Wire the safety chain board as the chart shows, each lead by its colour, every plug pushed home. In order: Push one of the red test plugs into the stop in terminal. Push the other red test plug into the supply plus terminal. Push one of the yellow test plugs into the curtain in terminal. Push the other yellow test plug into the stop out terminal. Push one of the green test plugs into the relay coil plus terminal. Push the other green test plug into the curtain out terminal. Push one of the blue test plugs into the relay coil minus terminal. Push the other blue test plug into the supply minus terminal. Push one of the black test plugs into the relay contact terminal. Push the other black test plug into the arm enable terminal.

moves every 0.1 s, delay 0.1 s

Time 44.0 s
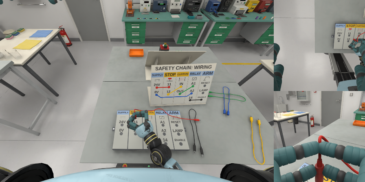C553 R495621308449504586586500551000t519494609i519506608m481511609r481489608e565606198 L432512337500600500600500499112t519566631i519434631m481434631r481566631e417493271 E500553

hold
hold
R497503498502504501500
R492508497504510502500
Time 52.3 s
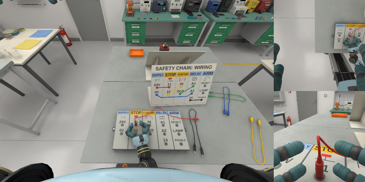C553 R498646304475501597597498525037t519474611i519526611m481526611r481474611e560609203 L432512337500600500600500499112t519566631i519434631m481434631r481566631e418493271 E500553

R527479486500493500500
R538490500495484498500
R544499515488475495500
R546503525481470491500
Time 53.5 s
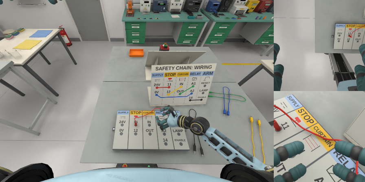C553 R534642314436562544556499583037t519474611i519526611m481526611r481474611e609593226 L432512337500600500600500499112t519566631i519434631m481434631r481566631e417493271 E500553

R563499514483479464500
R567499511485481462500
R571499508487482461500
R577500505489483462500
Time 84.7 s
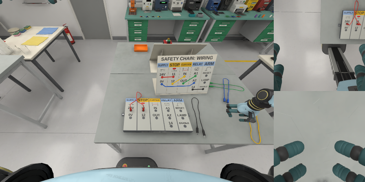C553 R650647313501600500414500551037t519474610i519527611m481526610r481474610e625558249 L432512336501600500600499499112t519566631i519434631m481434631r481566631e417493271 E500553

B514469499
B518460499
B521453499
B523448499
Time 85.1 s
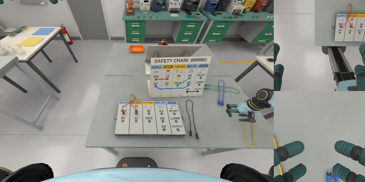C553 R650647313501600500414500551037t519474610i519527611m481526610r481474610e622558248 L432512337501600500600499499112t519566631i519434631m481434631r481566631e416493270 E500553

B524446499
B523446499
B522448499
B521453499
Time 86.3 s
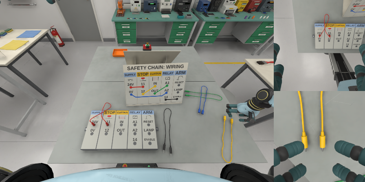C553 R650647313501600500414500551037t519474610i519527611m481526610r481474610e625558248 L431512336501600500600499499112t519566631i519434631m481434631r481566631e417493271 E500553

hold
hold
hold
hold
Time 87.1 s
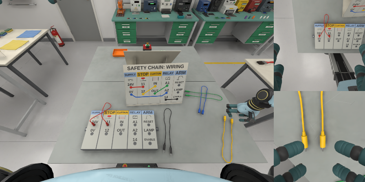C553 R650647313500600500414500551037t519474610i519527611m481526610r481474610e624558249 L432512336500600500600500499112t519566631i519434631m481434631r481566631e417493271 E500553

hold
R498506498t500504499i500497499m500496499r500504499
R496514498
R493524497i500497498
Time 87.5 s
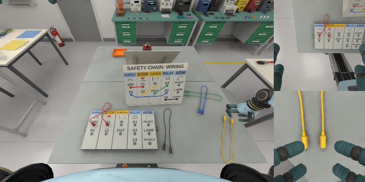C553 R650648313500600500414500551034t519475610i519526611m481525610r481475610e624558249 L432511336500600500600500499112t519566631i519434631m481434631r481566631e417493271 E500553

R491531497t500505499i500497499m500495499r500505499
R490535496500499500500i500496499
R490535496t500502499i500497499m500497499r500503499
R493531497t500504497i500491496m500493496r500507496
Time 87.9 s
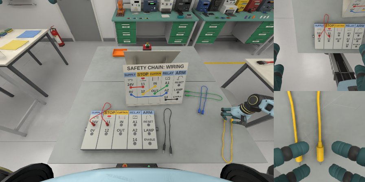C553 R647659312500600500414500551025t519481609i519522609m481520609r481480609e623562251 L432512336500600500600500499112t519566631i519434631m481434631r481566631e417493271 E500553

R496526498t500501500i500498499m500498499r500502499
R498519498t500504499i500495498m500495498r500505498
R499512498t500499502i500501502m500502502r500498502
R499506499
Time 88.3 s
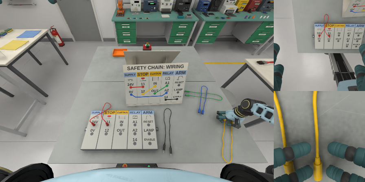C553 R646667311500600500414500550018t519483608i519517607m481516607r481484607e621567254 L432512336500600500600500499112t519566631i519434631m481434631r481566631e417493270 E500553

hold
hold
Rt500498501i500501501
Rm500501501
hold
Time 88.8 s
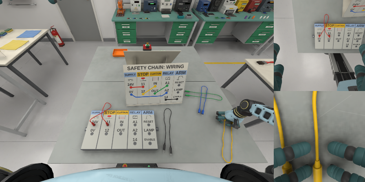C553 R646668312500600500414500550019t519482609i519518608m481518609r481482609e621568255 L432512336500600500600500499112t519566631i519434631m481434631r481566631e417493271 E500553

Rt500504501i500496501m500496501r500504501
R499501499
Rt500505500i500495500m500495500r500505500
Rt500505500i500495500m500495500r500505500
Rt500505500i500495500m500495500r500505500
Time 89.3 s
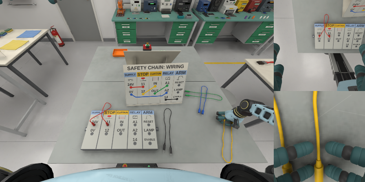C553 R646668312500600500414500550012t519486609i519514609m481514609r481486609e621568255 L432512336500600500600500499112t519566631i519434631m481434631r481566631e417493271 E500553

Rt500505500i500496500m500500501r500499500
Rt500505500i500495500m500501500r500499500
Rt500505500i500495500
Rt500505500
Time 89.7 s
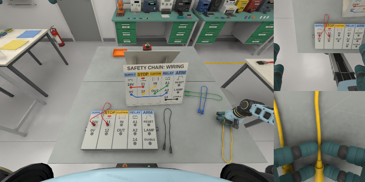C553 R646668312500600500414500550001t519492609i519509609m481512609r481487609e621568255 L432512336500600500600500499112t519566631i519434631m481434631r481566631e417493271 E500553

Rt500505500i500495500
R499502499t500501499i500498499m500498499r500502499
Rt500503497i500494496m500494497r500506497
R499502499t500505495i500491493m500490494r500510494
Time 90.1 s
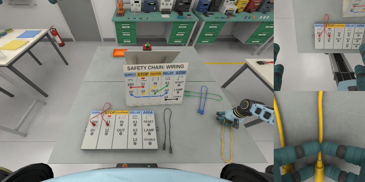C553 R646668312500600500414500550000t519494610i519508610m481513609r481486609e621568255 L432512336500600500600500499112t519566631i519434631m481434631r481566631e417493271 E500553

Ri500491494
hold
hold
hold
hold
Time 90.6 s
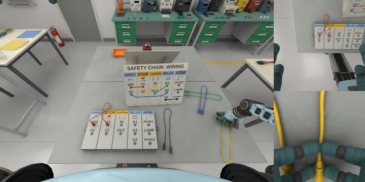C553 R646668312500600500414500550000t519494608i519507608m481511608r481488608e621568255 L432512336500600500600500499112t519566631i519434631m481434631r481566631e417493271 E500553

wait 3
R500498499
R501492500t500506495i500490493m500491494r500509494
R501484501500498500500
R497475505500490500500
R491470507500479500500
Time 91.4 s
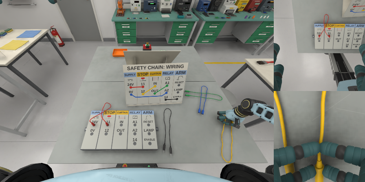C553 R646666312500600500413500549000t519494608i519507608m481511608r481488608e621567254 L432511336500600500600500499112t519566631i519434631m481434631r481566631e417493270 E500553

R486471509500469500500m500491494
R484474509500462500500
R482479509500458500500
R481482509500456500500
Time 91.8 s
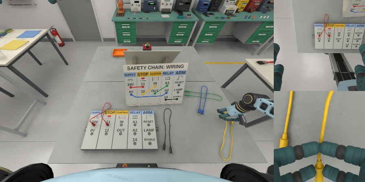C553 R643657315500600500401500517000t519494608i519507608m481511608r481488608e623563252 L432511336500600500600500499112t519566631i519434631m481434631r481566631e417493271 E500553

R479484509499456500500
R477484509499456500500
R474484509498456500500
R472484509498456500500
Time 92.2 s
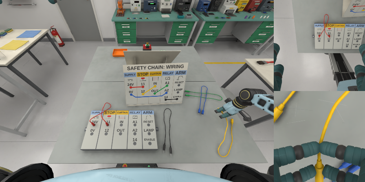C553 R636652318500600500406500467000t519494608i519507608m481511608r481488608e623561251 L432511336500600500600500499112t519566631i519434631m481434631r481566631e417493271 E500553

R470485509498456499500
R468485509497456498500
R466485509497457496500
R463485510496457494500
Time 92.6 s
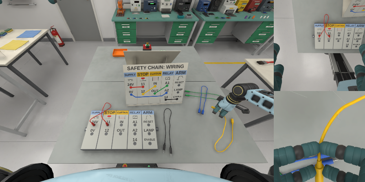C553 R626647322503600497433500426000t519494608i519507608m481511608r481488608e623561252 L432512336500600500600500499112t519566631i519434631m481434631r481566631e417493271 E500553

R461485509496458491500e496501513
R459486509495459487500e494502517
R458486508496460484500
R456487507497461481500
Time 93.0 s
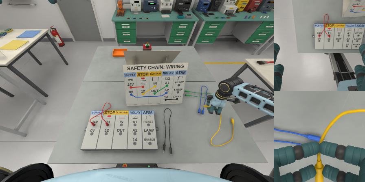C553 R614642325515599496474500403000t519494608i519507608m481511608r481488608e622561256 L432512336500600500600500499112t519566631i519434631m481434631r481566631e417493270 E500553

R455488506499462479500
R454488505502462478500
R453489505505463478500
R452489504507463478500
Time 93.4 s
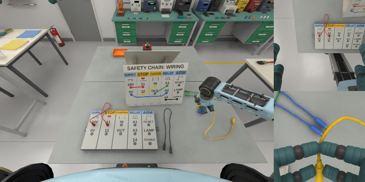C553 R601638327537592507518500402000t519494608i519506608m481511608r481488608e620563261 L432512336500600500600500499112t519566631i519434631m481434631r481566631e417493270 E500553

R451490503509464478500
R450490502511464479500
R449491501514464481500t500507495
R448492500516463482500
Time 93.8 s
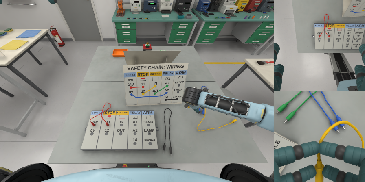C553 R585635330551579534556500417000t519494609i519506608m481511608r481488608e616567266 L432512336500600500600500499112t519566631i519434631m481434631r481566631e417493270 E500553

R446492499518463484500
R445493498520463485500
R443494497522463488500
R439495495523464490500e486515510
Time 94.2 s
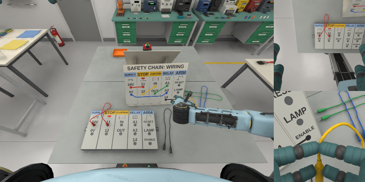C553 R568632331542560568585500447000t519494609i519506608m481511608r481488608e613572270 L432512336500600500600500499112t519566631i519434631m481434631r481566631e417493270 E500553

R433495494524468491500
R426496493526472493500
R420497491526476495500
R416499488526479497500
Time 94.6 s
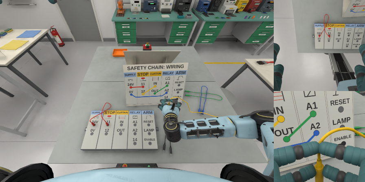C553 R546630331519534592598500480000t519494609i519506608m481511608r481488608e606578274 L432511336500600500600500499112t519566631i519434631m481434631r481566631e417493271 E500553

R414500485524480498500
R414502482521480500500
R414505479518481501500e439527512
R416507475515481501500
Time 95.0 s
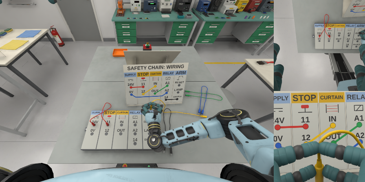C553 R517629327498509600600500502000t519494609i519506608m481511608r481488608e589590281 L432512336500600500600500499112t519566631i519434631m481434631r481566631e417493270 E500553

R417510472509483501500
R421513469504485500500
R429515468500488500500
R439515468498492500500
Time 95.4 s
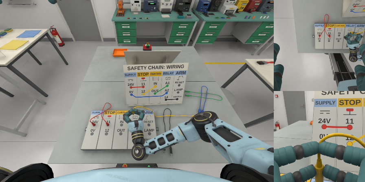C553 R490632318480498598598500520000t519494609i519506608m481511608r481488608e569598282 L432512336500600500600500499112t519566631i519434631m481434631r481566631e417493270 E500553

R454514473497495500500
R468511480
R482507488
R492504494499499499500
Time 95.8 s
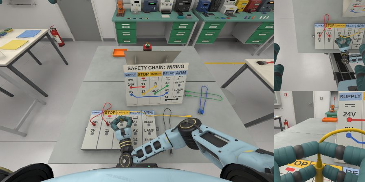C553 R475636310475499597597500525000t519494609i519506608m481511608r481488608e555603277 L432512336500600500600500499112t519566631i519434631m481434631r481566631e418493271 E500553

hold
hold
hold
hold
hold
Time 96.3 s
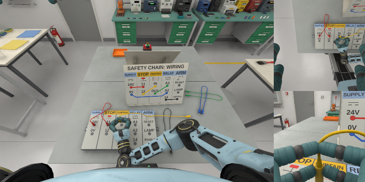C553 R474637309474500597597500526000t519494609i519506608m481511608r481488608e553604276 L432512336500600500600500499112t519566631i519434631m481434631r481566631e418493271 E500553

hold
R503500499
hold
R503500499
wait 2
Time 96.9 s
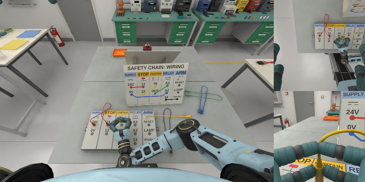C553 R474637309474500597597500526000t519494609i519506608m481511608r481488608e554604276 L432512336500600500600500499112t519566631i519434631m481434631r481566631e418493271 E500553

hold
R501504498t500508494i500490492m500489492r500511492
R502509496501500499500t500510492i500487489m500486489r500514489
R502513496i500486489
R502513496
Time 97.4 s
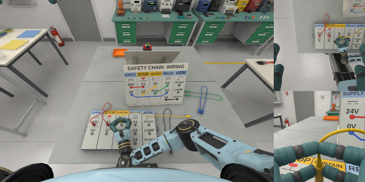C553 R474638309474500597597500526000t519494609i519506607m481511608r481489608e554604276 L432512336500600500600500499112t519566631i519434631m481434631r481566631e418493271 E500553

R502512497m500486489r500514489
R501509497
R501507498
R501506499
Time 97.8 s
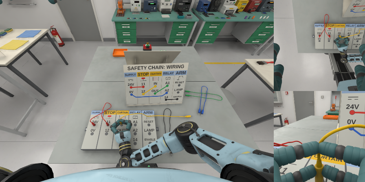C553 R475642308474499597597499526000t519494609i519506608m481510608r481489608e552605274 L432512336500600500600500499112t519566631i519434631m481434631r481566631e418493271 E500553

R501505499
R501505499
hold
hold
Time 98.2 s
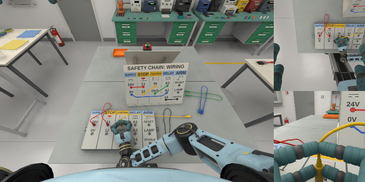C553 R475644308474499597597499526000t519494609i519506608m481510608r481489608e552606273 L432512336500600500600500499112t519566631i519434631m481434631r481566631e418493271 E500553

hold
hold
R501503499
R501505499
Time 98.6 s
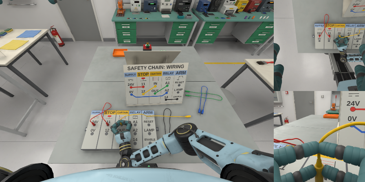C553 R475645308474500597597499526000t519494609i519506608m481510608r481489608e552606273 L432512336500600500600500499112t519566631i519434631m481434631r481566631e418493271 E500553

R501507499
R501508499
R502508499
R502509499
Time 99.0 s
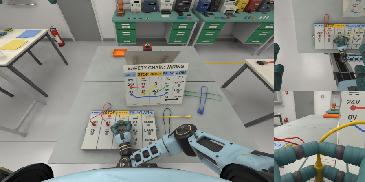C553 R474646308474499597597499526000t519494609i519506608m481510608r481489608e551606272 L432512336500600500600500499112t519566631i519434631m481434631r481566631e418493271 E500553

R502510500
R501509500
hold
hold
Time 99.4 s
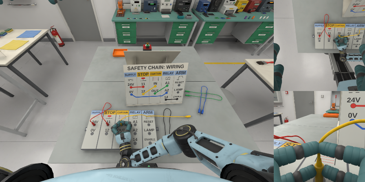C553 R474648309474499597597499526000t519494609i519506608m481510608r481489608e551607272 L432512337500600500600500499112t519566631i519434631m481434631r481566631e417493271 E500553

R501506500500500499500r500514489
R501506500t500510491
hold
hold
